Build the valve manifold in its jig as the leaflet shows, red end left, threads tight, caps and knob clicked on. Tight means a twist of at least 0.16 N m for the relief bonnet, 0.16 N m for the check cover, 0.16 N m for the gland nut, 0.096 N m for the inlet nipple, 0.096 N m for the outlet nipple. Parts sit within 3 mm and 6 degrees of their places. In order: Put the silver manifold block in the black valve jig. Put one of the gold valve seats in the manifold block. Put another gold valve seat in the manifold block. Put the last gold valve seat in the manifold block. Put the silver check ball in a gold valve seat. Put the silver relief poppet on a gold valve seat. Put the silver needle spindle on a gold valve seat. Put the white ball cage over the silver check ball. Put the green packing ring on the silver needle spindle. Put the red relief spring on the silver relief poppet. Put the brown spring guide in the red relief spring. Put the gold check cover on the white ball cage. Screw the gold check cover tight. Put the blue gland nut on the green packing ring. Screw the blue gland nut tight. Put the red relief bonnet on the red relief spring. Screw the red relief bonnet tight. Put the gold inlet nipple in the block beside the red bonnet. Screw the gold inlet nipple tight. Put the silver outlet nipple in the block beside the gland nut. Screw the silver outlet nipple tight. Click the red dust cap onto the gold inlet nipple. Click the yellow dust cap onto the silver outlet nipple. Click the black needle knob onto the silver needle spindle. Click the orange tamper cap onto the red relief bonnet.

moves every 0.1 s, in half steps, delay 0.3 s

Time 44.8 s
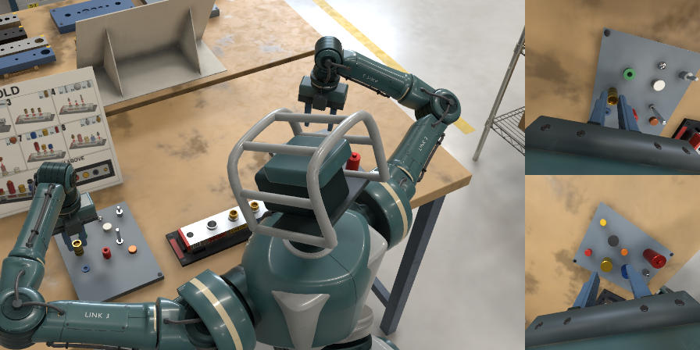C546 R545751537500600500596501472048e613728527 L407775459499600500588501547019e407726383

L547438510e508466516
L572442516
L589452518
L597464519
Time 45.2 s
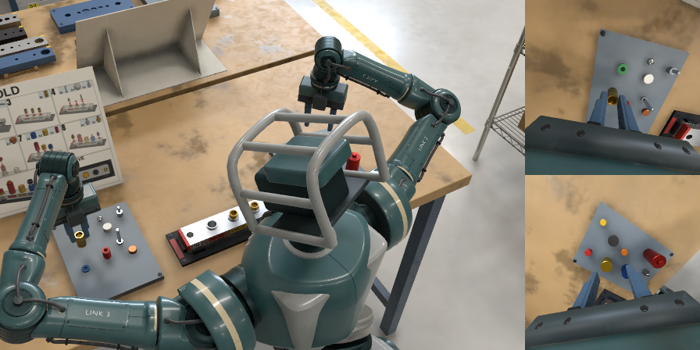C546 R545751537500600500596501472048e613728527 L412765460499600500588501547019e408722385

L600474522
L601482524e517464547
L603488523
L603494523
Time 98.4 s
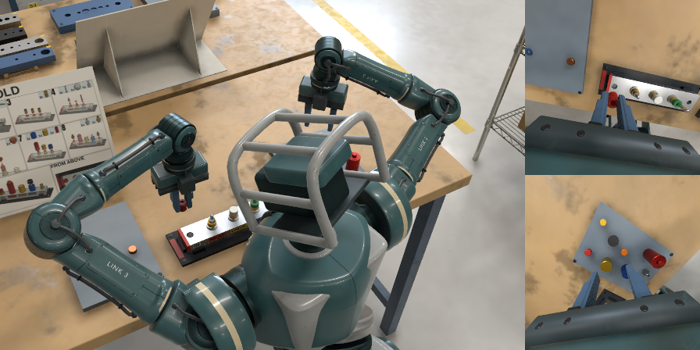C546 R546752537500600500596501472048e613728527 L473754472498600499589502546017e421702415

L521524507
L508518503
L503510501
hold
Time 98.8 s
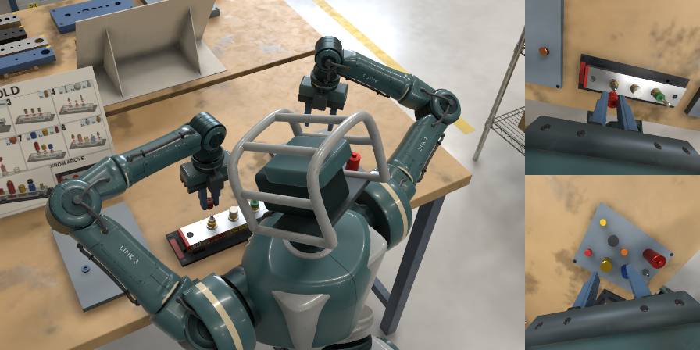C546 R546751537500600500596501472048e613728527 L481758475499600500589501546017e426701423

hold
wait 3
L500504500
L500508500
L498520501500498500500
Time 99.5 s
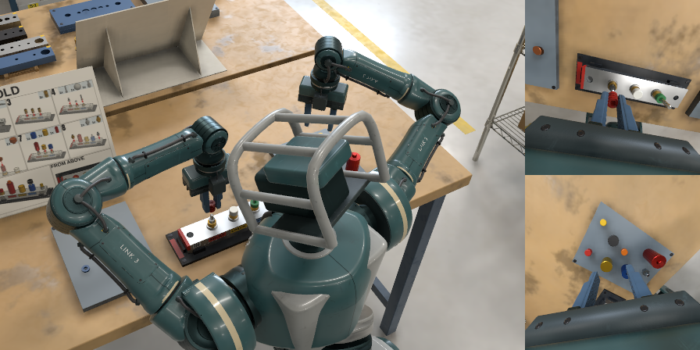C546 R545751537500600500596501472048e613728527 L481760475499600500589501546017e426702424

L498530501
L500530500
L502524499
L500516500
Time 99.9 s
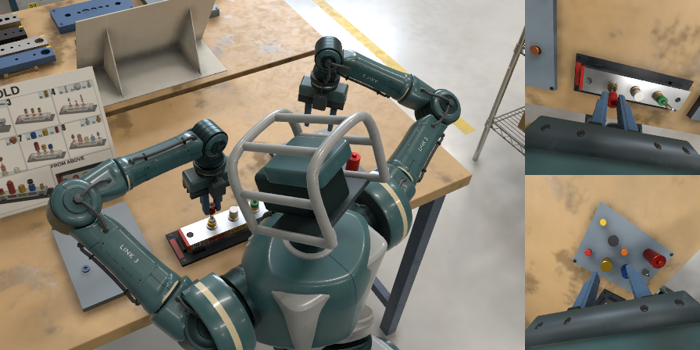C546 R546751537500600500596501472048e613728527 L481764475499600500588501547017e425703425

L500510500
hold
L500500500
hold
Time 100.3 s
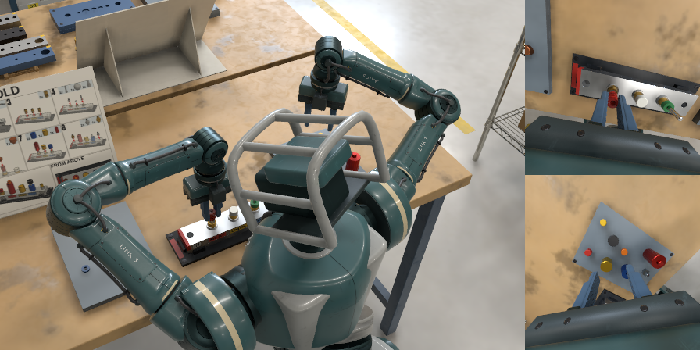C546 R545751537500600500596501472048e613728527 L481768475499600500588501547017e424705426

hold
L500500500500500500515
hold
hold
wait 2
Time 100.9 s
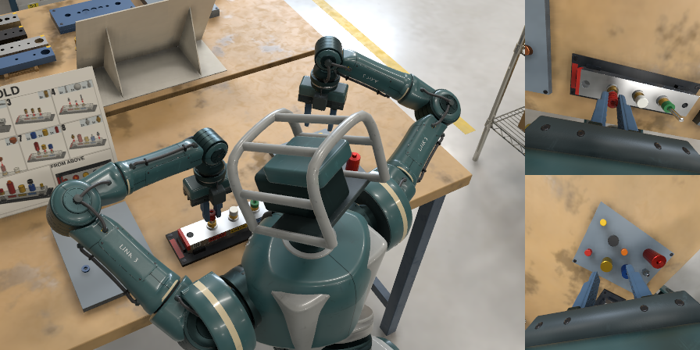C546 R545751537500600500596501472048e613728527 L481767475499600500588501547026e424705426

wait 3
L500494500
L497486499
L492468497e501484484
L482454495e497480475
L453460485
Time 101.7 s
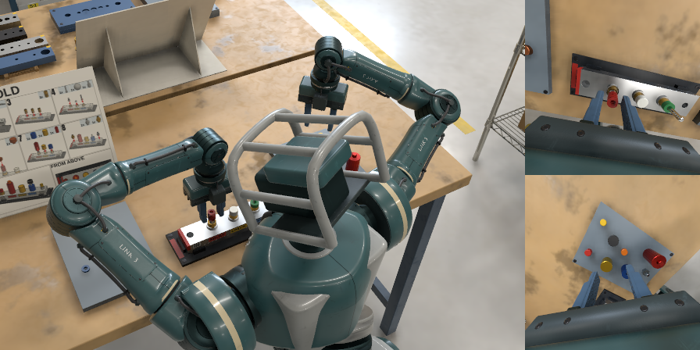C546 R545751537500600500596501472048e613728527 L481767475499600500588501547032e425705425

L423478476
L407496470
L404508469
L407520470e465532428
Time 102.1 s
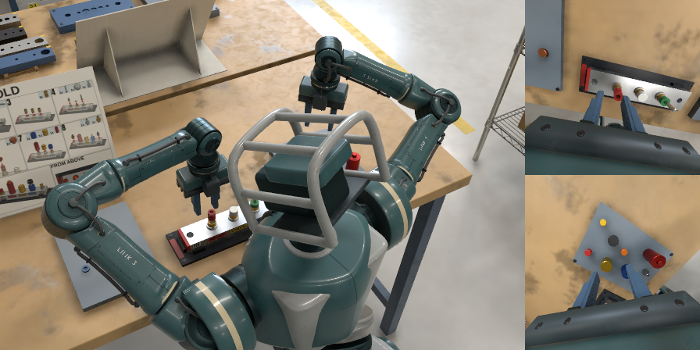C546 R546752537499600500596501472048e613728527 L471758472499600500588501547032e420704416

L410528471
L415538473
L423546476
L439552481
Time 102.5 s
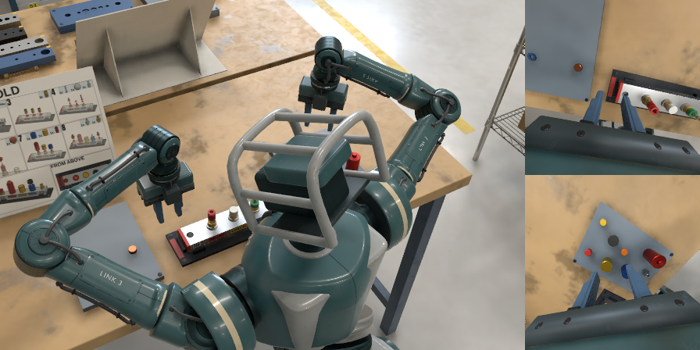C546 R546752537499600500596501472048e613728527 L451762465499600500588501547032e412711401

L458554487
L479546493
L492534497
L497518499
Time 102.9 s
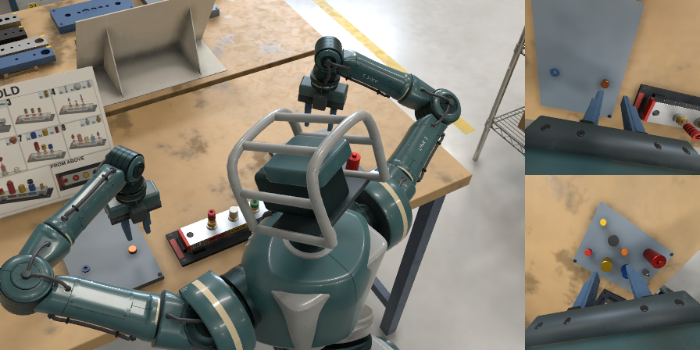C546 R545751537499600500596501472048e613728527 L438771461499600500588501547032e408720392

L498508501
hold
hold
L500500500
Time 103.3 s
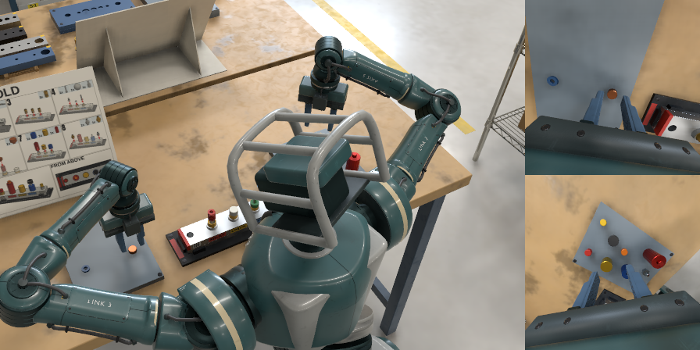C546 R545751537499600500596501472048e613728527 L436778461499600500588501547032e407722391

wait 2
L500504500
L500508500e501496497
L500514500
L503516501
L502514499
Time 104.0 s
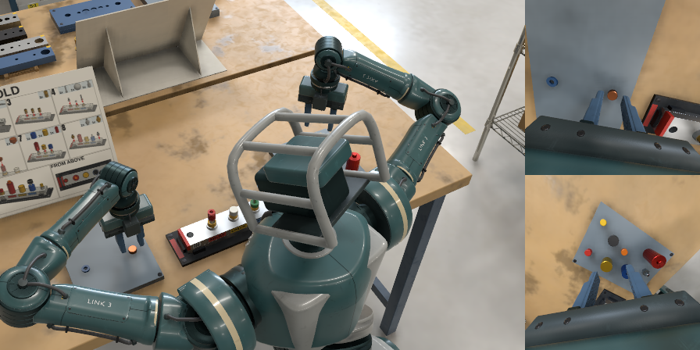C546 R545751537500600500596501472048e613728527 L436778461499600500588501547032e407722391

L500508500
L500504500
hold
hold
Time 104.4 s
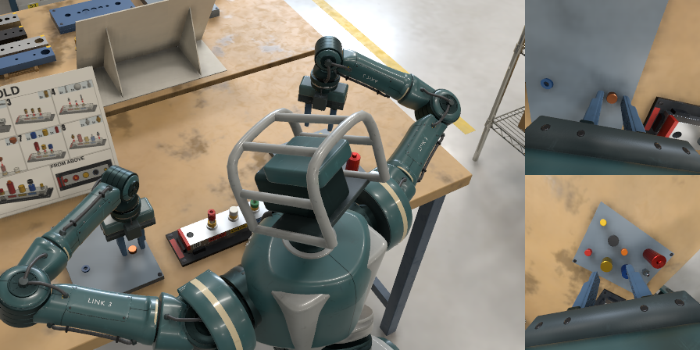C546 R545751537500600500596501472048e613728527 L436781461499600500588501547032e407723391

L500500500502500499468
hold
hold
hold
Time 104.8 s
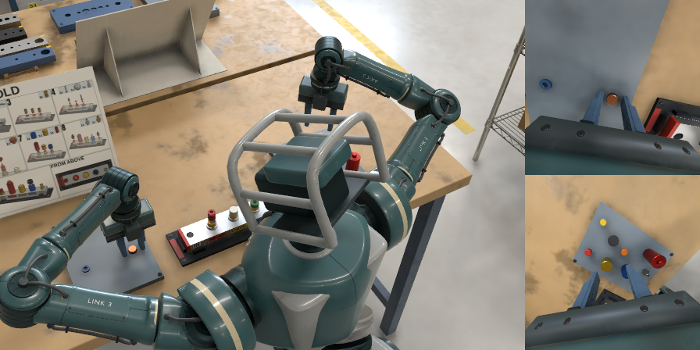C546 R545751537500600500596501472048e613728527 L437782461499600500588501547032e407723391

hold
hold
L500494500
L500486500
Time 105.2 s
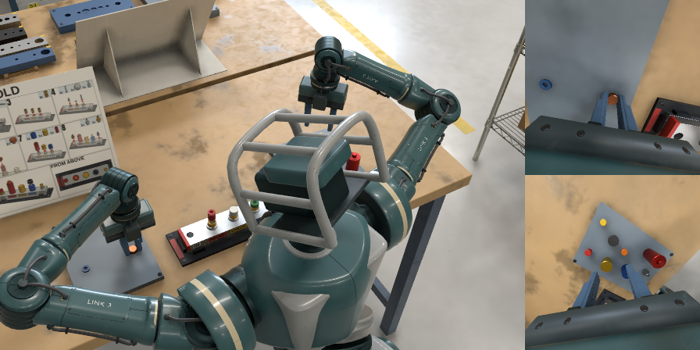C546 R545751537500600500596501472048e613728527 L436782461499600500588501547018e407723391

L505464502
L511444504
L529432510
L550426515
L568432520e523448547
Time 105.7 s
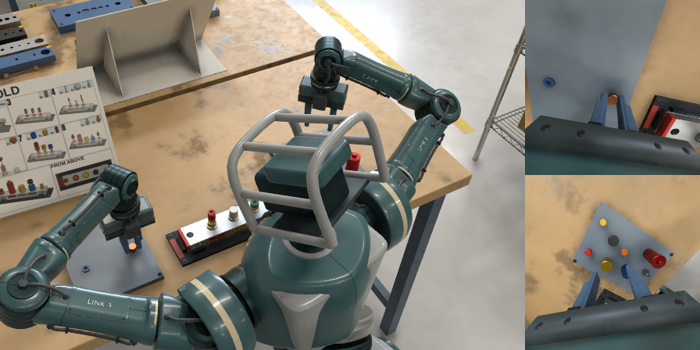C546 R545751537500600500596501472048e613728527 L438774461499600501588501547018e408721391

L579444524e529446555
L585456527
L588466530500500500500
L590476529
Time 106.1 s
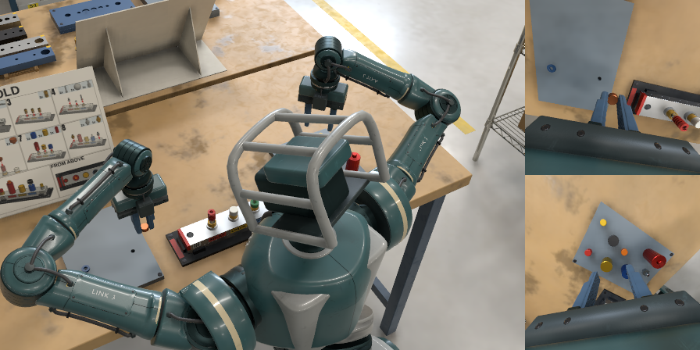C546 R545751537500600501596501472048e613728527 L449762465499600500588501547018e413710400

L590484529
L579498525
L566508521e535482548
L543518514e522490531
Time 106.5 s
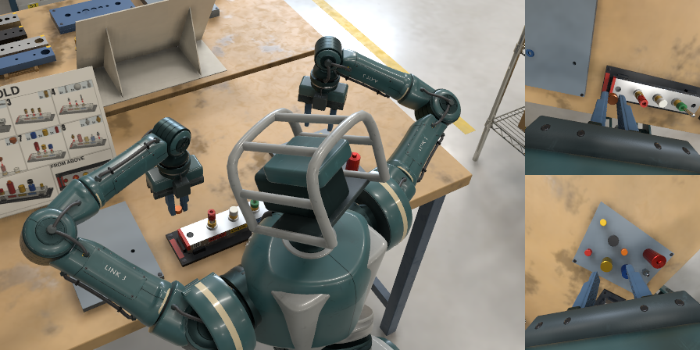C546 R546751537500600500596501472048e613728527 L468755471498600500588502547018e421703415

L524522508
L510518502
L503510501
hold
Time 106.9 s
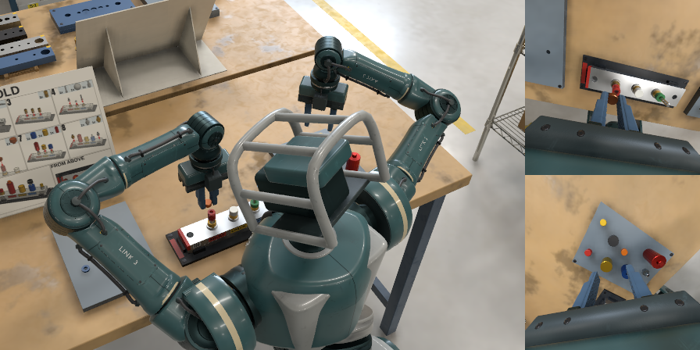C546 R546751537499600501596501472048e613728527 L481757475498600500588501547018e426700423

hold
hold
hold
hold
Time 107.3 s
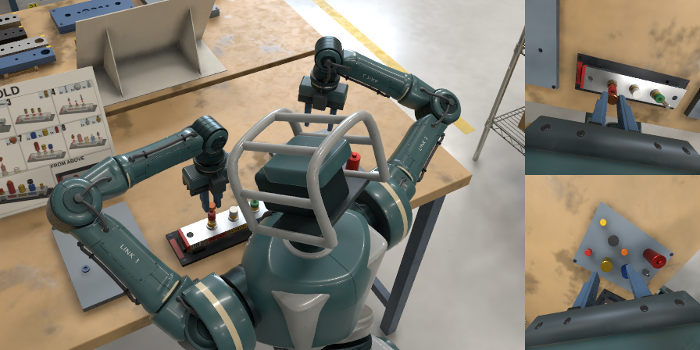C546 R545751537500600500596501472048e613728527 L481759475499600500588501547018e426701424

L500502500
L500508500
L499514498
L500516500
L500512500
L500508500
hold
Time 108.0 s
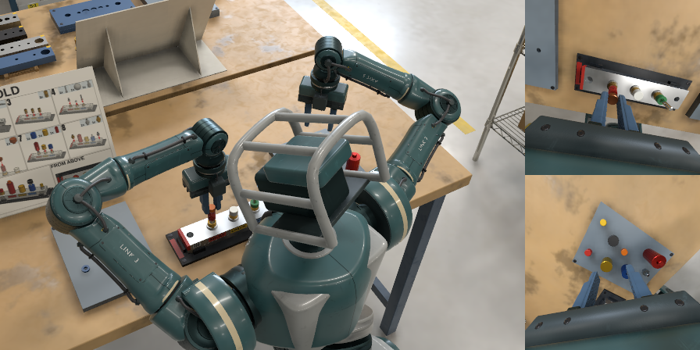C546 R545751537500600500596501472048e613728527 L481761475499600500588501547018e425702424

hold
hold
L500500500499500498515
hold
hold
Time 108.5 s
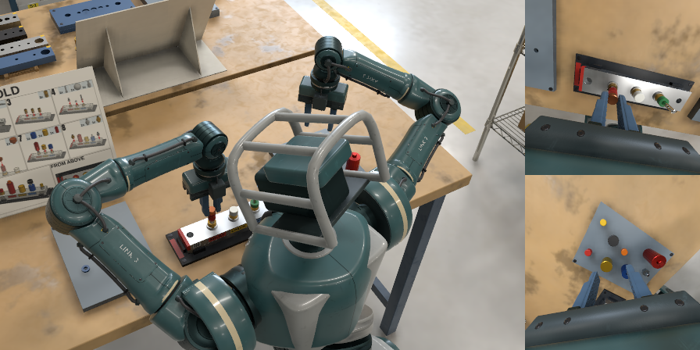C546 R545751537500600500596501472048e613728527 L481763475499600500588501547018e425702424

hold
hold
hold
R500504500500498500500 L500494500
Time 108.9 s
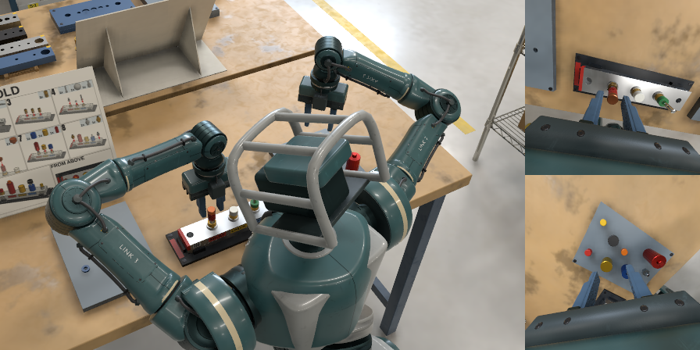C546 R545751537500600500596501472048e613728527 L481763475499600500588500547033e425703424

R499510498500496500500 L497486499
R494516496500490500500 L489466496
R488520495500482500500 L475448490501500502518
R485520492500476500500 L448444477
R484520490500472500500 L423450467e469500428
R481522489500468500500 L408462458e465510419
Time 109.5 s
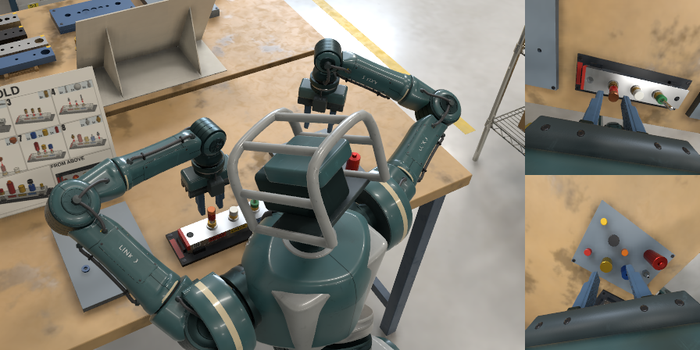C546 R544755537500600501598501479048e613729527 L479756474499600500588501547033e424701421

R482528491499470498500 L403472457e465520419
R485538492500476500500 L402484455e466530423
R488546495500480500500 L400492456e472534425
R494542496500488500500 L401500458e478534428
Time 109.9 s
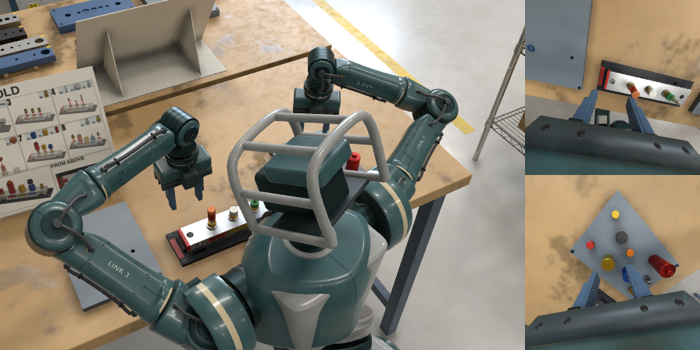C546 R541759535500600500600500499048e611729529 L463747467499600501588501547051e417703404

R497532499 L404506458
R500518500 L417514463
R500508500 L432520471
L453524481
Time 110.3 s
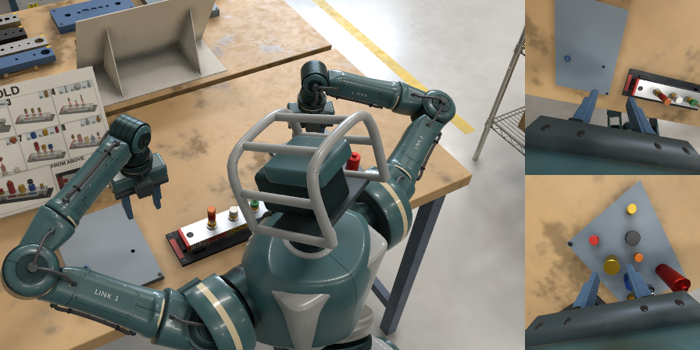C546 R539768534500600500599500511048e611731529 L441746458499600500588501547051e412711388

L472524489
L488518495
L497510499
L500504500
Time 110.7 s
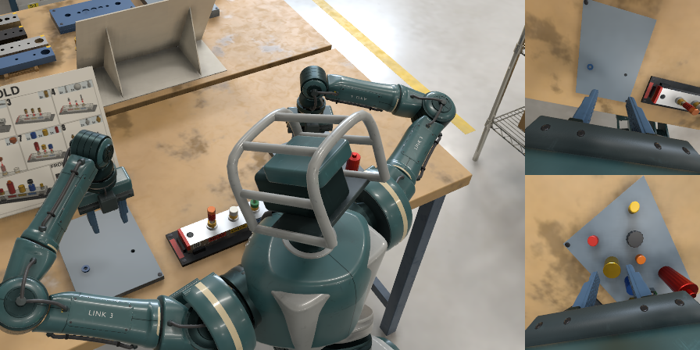C546 R539769534500600500599500511048e611732529 L428750452499600500588501547051e410717381

hold
hold
R500504500
R500510500
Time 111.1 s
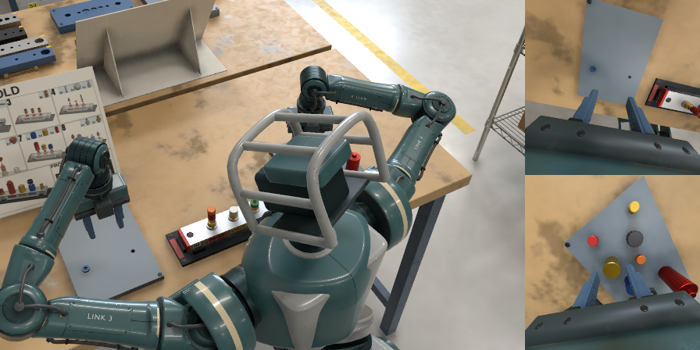C546 R539769534500600500599500511048e611732529 L427752451499600500588501547051e410718381

R500520500
R498526501
R498528501
R500524500e507500496
R502514499
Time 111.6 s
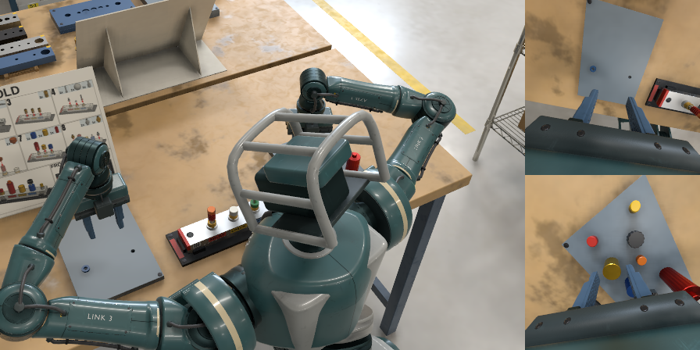C546 R539772534500600500599500511048e612733529 L427752451499600500588501547051e410718381

R500506500
hold
hold
R500500500500500500460
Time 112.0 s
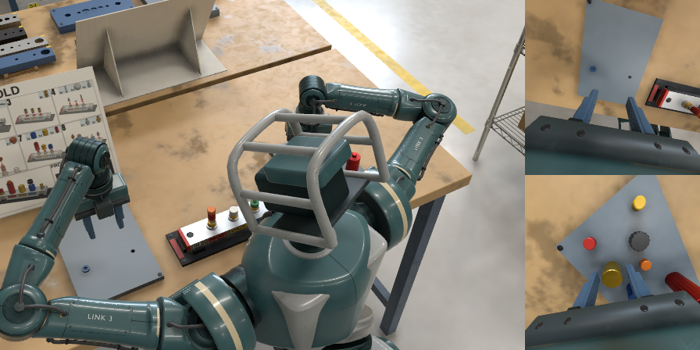C546 R539776534500600500599500511048e612733528 L427752451499600500588501547051e410718381

R500500500500500500460
R500500500500500500460
R500500500500500500464
hold
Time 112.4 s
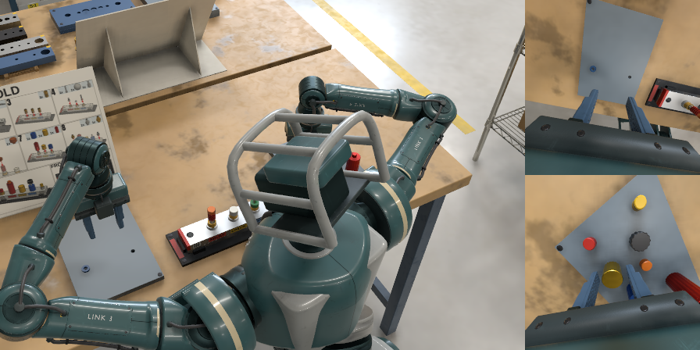C546 R539777534500600500599500511040e612733528 L427752451499600500588501547051e410718381

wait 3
R500494500
R499486498
R494466492501498502500
R486448485500496500500
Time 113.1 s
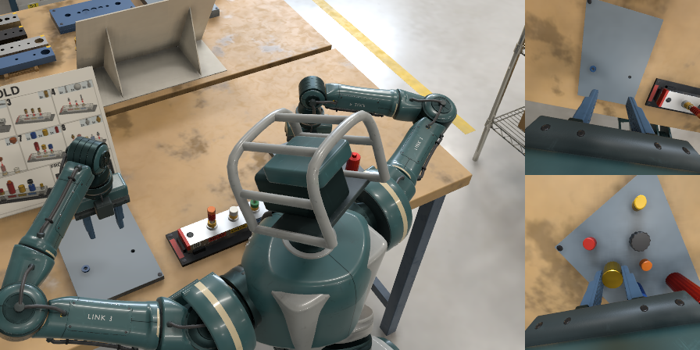C546 R539776534500600500599500511032e612733528 L427752451499600500588501547051e410718381

R472436467500492500500
R458434452500490500500
R448442441500488500500
R443452434497486499500e434446515
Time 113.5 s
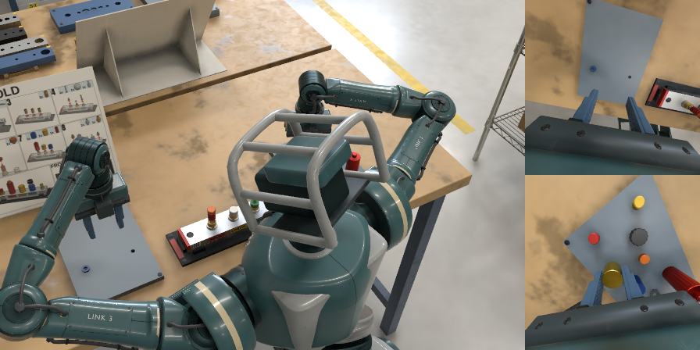C546 R536768531500600501599500513032e608729530 L427752451499600500588501547051e410718381

R440460429498484501500e428444509
R439466427500484500500e425448506
R437474426500484500500e419454504
R436480425498484501500e416456497
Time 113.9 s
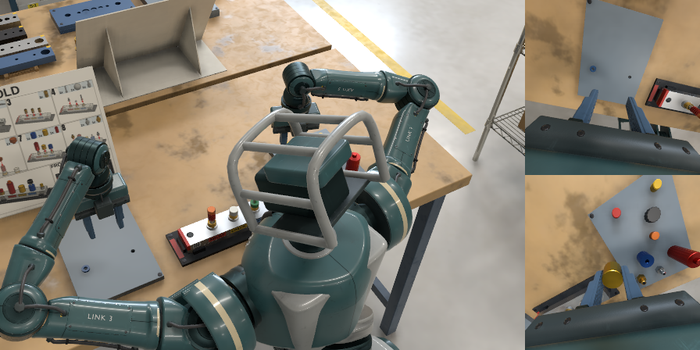C546 R525756518500600500597500523032e594717533 L427752451498600500588501547051e410717381

R435486423498484501500e411460492
R436492425498484501500e412464488
R437502426498484501500e412470484
R439512430501484502500
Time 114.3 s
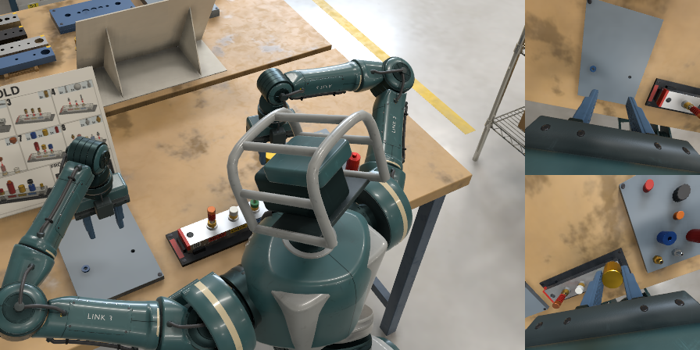C546 R512751502500600501594500534032e576707533 L427752451498600500588501547051e410718381

R448524441501488502500
R461534457498490501500
R477536476498494501500
R490532489
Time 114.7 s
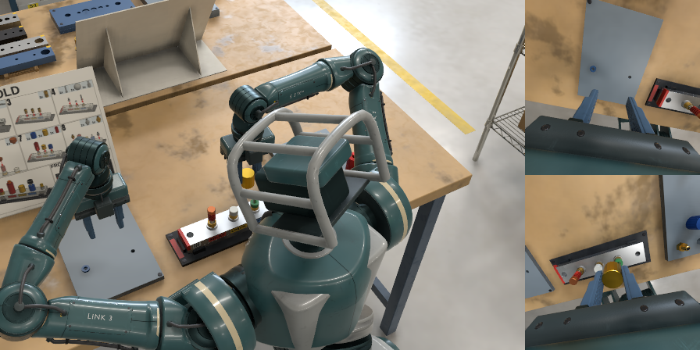C546 R498752487500600501589499545032e557702529 L427752451499600500588501547051e410717381

R498520496
R500510500
hold
hold
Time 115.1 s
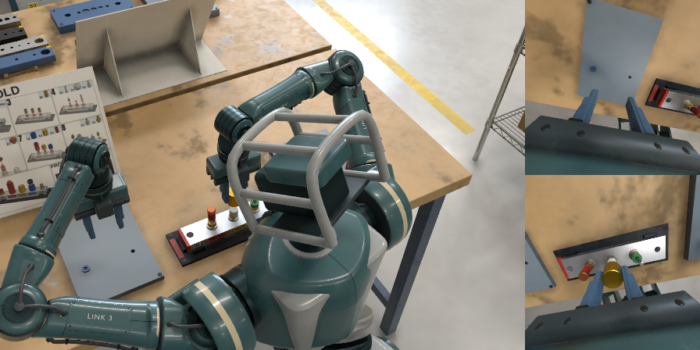C546 R494759482500600500588500548032e552705529 L427752451499600500588501547051e410717381

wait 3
R500502500
R500506500
R500516500
R499526498e496504502
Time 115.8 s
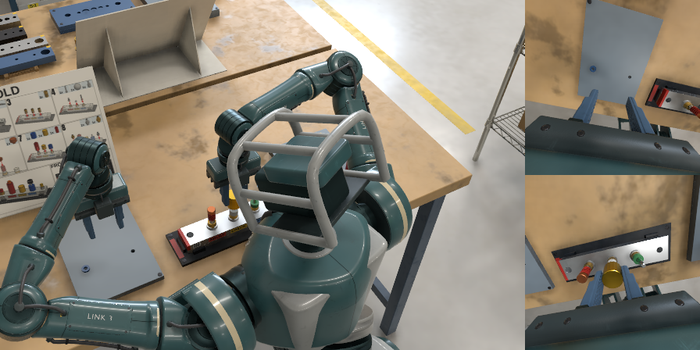C546 R494760482500600500588500548032e552705529 L427752451499600500588501547051e410717381

R499534498e495508503
R500534500e496512504
R500528500e496512504
R500520500e497508504
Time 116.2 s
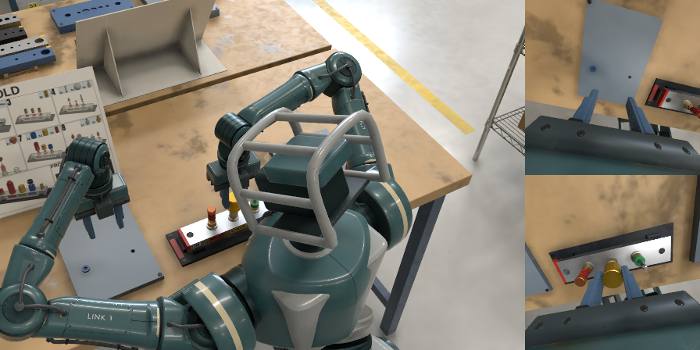C546 R494765482500600500588500548032e551706530 L427752451499600500588501547051e410717381

R500512500e498504501
R500506500
hold
hold
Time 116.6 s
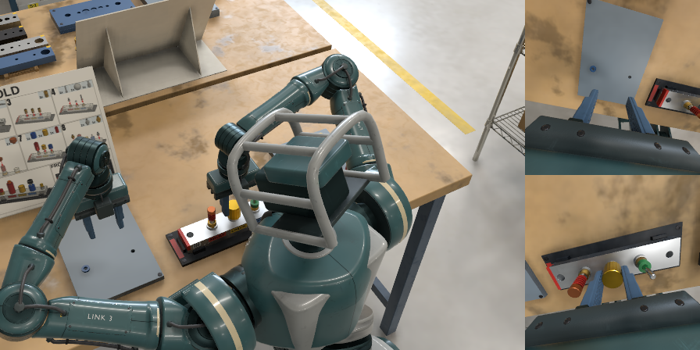C546 R494769482500600500588500548032e550708530 L427752451499600500588501547051e410718381

hold
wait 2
R500500500500542500500
R500502500500584500500
R500502500500602500500e508468485
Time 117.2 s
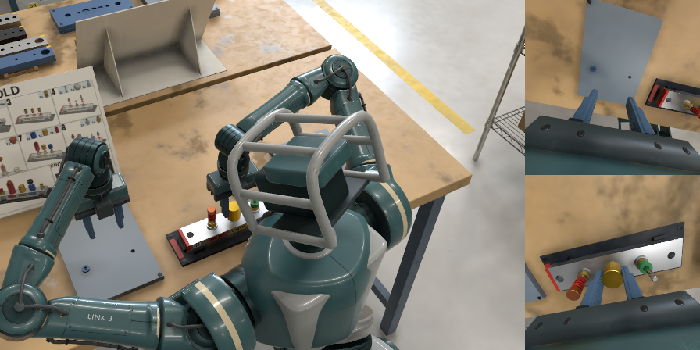C546 R494770482500600500588500548032e550708530 L427752451499600500588501547051e410718381

R500502500500602500500
R500502500500602500500
R500502500500602500500e506468481
R500502500500604500500
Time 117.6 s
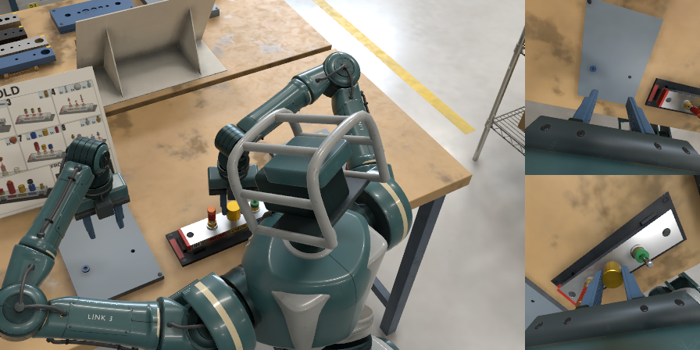C546 R494770482500600500600500491032e551702528 L427752451499600500588501547051e410718381

R500502500500604500500
R500500500502602499500e506464472
R499500503502602499500
R499500503500604500500
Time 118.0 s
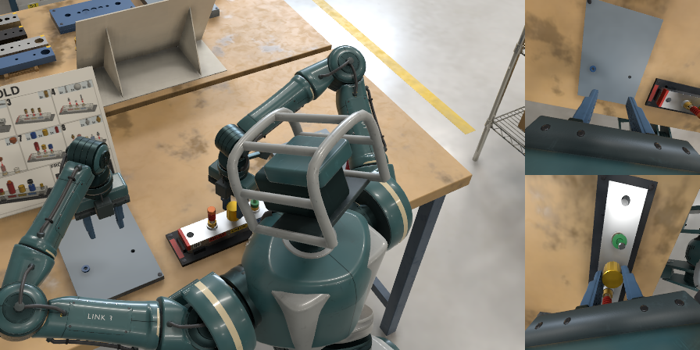C546 R494770482500600500565500424032e553696523 L427752451499600500588501547051e410717381

R499500503503604501500e504462467
R499500503502602499500
R499500503500602500500e504462458
R499500503503602501500
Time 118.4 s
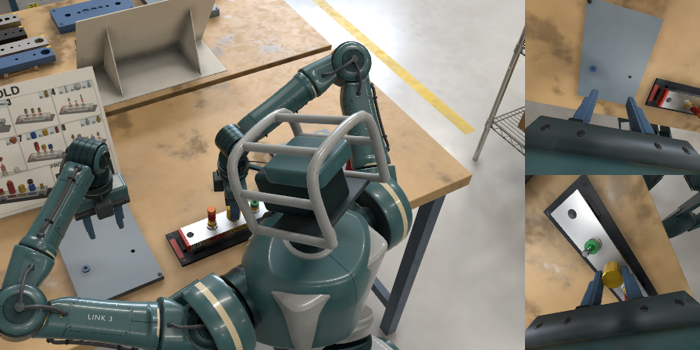C546 R494770481500600500494500400032e554688517 L427752451499600500588501547051e410718381

R499500503502602499500
R500500504500602500500
R500500504503604501500e499482476
R499500503502604499500e498494492
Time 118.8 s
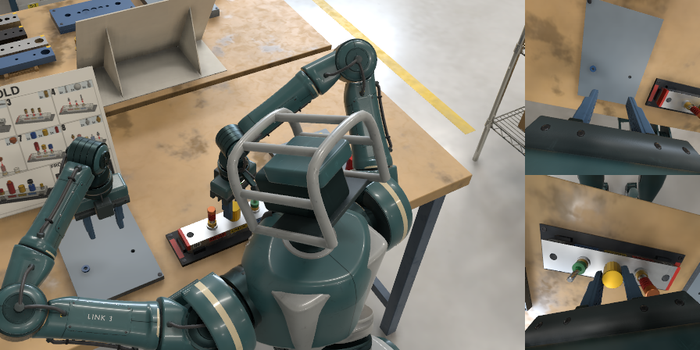C546 R494770481500600500427500432032e555681508 L427752451499600500588501547051e410718381

R500500504500602500500e499500498
R500500504500592500500e500498496
R500500504500580500500e500498496
R500500504500556500500
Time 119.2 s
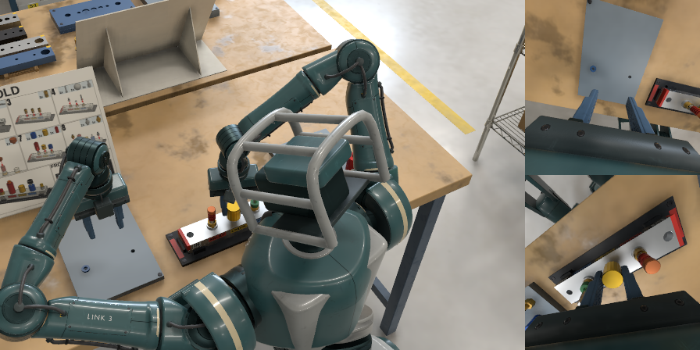C546 R494770481500600500400500502032e555678505 L427752451499600500588501547051e410718381

R500500504500530500514
R500500504502512499510
hold
R499500498500500500500
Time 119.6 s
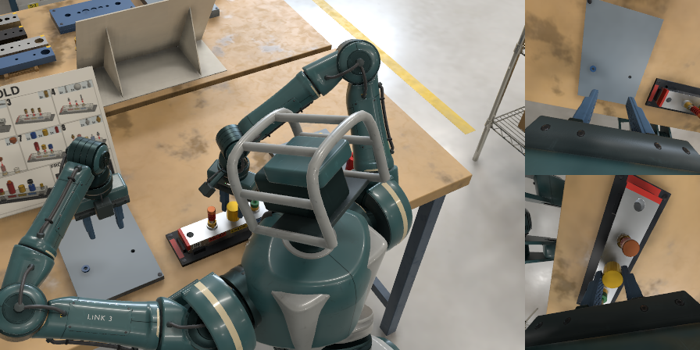C546 R494770481500600500414500550032e555677503 L427752451499600500588501547051e410718381

R501500497500492500500
R502500499500454500500
R500500500500412500500
R500500500500392500500
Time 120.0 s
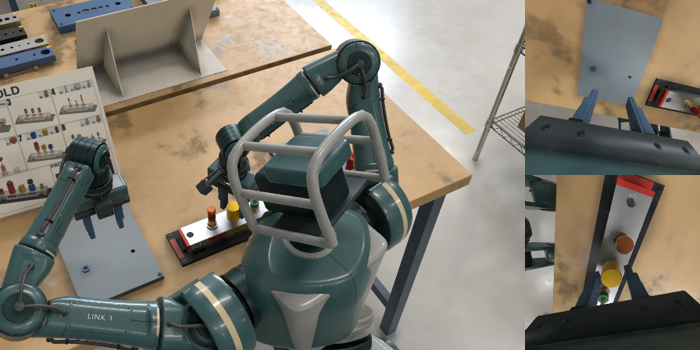C546 R494770482500600501414500551042e554677503 L427752451499600500588501547051e410718381

R500500500500388500500
R500500500499390498500
R500500500499390498500
R500502500500390500500
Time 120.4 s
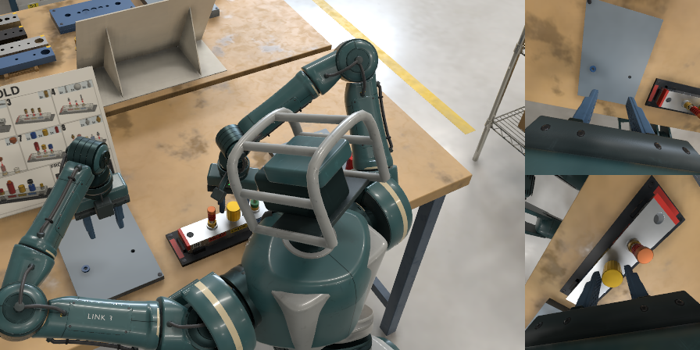C546 R494770482499600501400500491042e554684513 L427752451499600500588501547051e410718381

R500502500500388500500
R499500498500388500500e494534528
R499500498500390500500
R502500499500390500500
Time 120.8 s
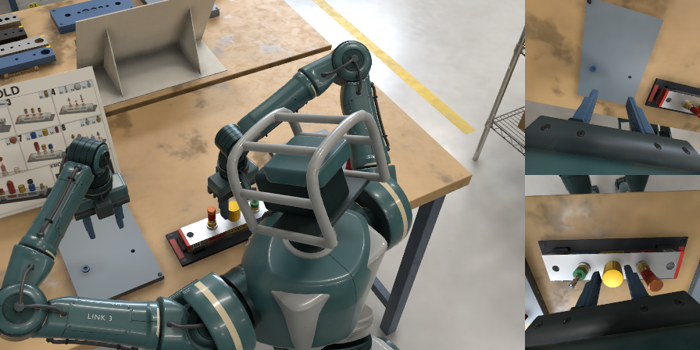C546 R494770482500600500439500421042e553694522 L427752451499600500588501547051e410718381

R500500500500390500500e493534521
R500500500500390500500
R499500498500388500500
R500500500499388498500e492530515
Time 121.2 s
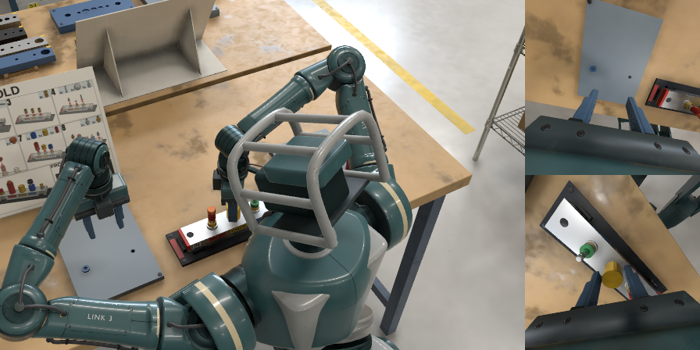C546 R494770482500600500517501401042e552701527 L427752451499600500588501547051e410718381

R500500500499390498500
R500500500500390500500
R500500500500388500500
R500500500500390500500e494526510
